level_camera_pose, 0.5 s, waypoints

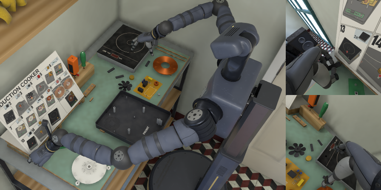R 99 1231 1267, 0 100 0, -94 0 35, 96, tips 15 -12 123, 21 106 124, 4 106 125, -13 107 122, -28 104 102. L -381 1398 672, -16 97 20, 77 0 64, 2, tips 18 -34 106, 18 -59 108, 6 -43 65, -10 -41 58, -21 -40 52. Base. Camera 2253, 7 79 61, 100 -8 0
R525808567500600500406500535096t500500500i500500500m500500500r500500500l500500500 L405850418484597520577500564002t500500500i500500500m500500500r500500500l500500500 B500500500

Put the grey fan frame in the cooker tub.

L416838413481597518568500574000t501494498i501506497m500499498r499499499l500499498
